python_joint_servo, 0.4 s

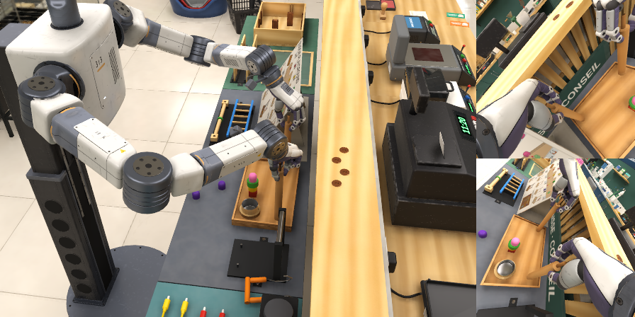R joints 79 34 -90 83 97 -48 -25, 602 -66 999, 0 0 -100, 37 93 0, 15, tips 15 32 124, 24 62 125, 5 62 125, -9 40 59, -21 40 53. L joints 46 37 -45 100 42 -74 24, 609 165 1000, 0 0 -100, -94 34 0, 14, tips 15 -33 124, 23 -62 125, 6 -62 124, -9 -40 59, -21 -40 54. Torso joints 794. Camera 658 -1074 1887, -13 76 -64, 99 15 -2
right.servo_j([1.379, 0.590, -1.574, 1.449, 1.686, -0.843, -0.441])
right.gripper.move(0.015)
right.move_thumb(0.015, 0.032, 0.124)
right.move_index(0.024, 0.062, 0.125)
right.move_middle(0.005, 0.062, 0.125)
right.move_ring(-0.009, 0.040, 0.059)
right.move_little(-0.021, 0.040, 0.053)
left.servo_j([0.798, 0.638, -0.783, 1.740, 0.737, -1.287, 0.420])
left.gripper.move(0.014)
left.move_thumb(0.015, -0.033, 0.124)
left.move_index(0.023, -0.062, 0.125)
left.move_middle(0.006, -0.062, 0.124)
left.move_ring(-0.009, -0.040, 0.059)
left.move_little(-0.021, -0.040, 0.054)
torso.move(0.794)

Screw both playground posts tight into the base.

right.servo_j([1.379, 0.616, -1.601, 1.665, 1.075, -0.876, 0.559])
right.gripper.move(0.000)
right.move_thumb(0.016, 0.044, 0.120)
right.move_index(0.023, 0.057, 0.124)
right.move_middle(0.006, 0.055, 0.122)
right.move_ring(-0.009, 0.041, 0.057)
right.move_little(-0.021, 0.040, 0.052)
left.servo_j([0.876, 0.658, -0.798, 1.554, 1.197, -1.202, -0.300])
left.gripper.move(0.000)
left.move_thumb(0.016, -0.047, 0.119)
left.move_index(0.023, -0.054, 0.123)
left.move_middle(0.006, -0.056, 0.122)
left.move_ring(-0.010, -0.042, 0.057)
left.move_little(-0.021, -0.041, 0.051)
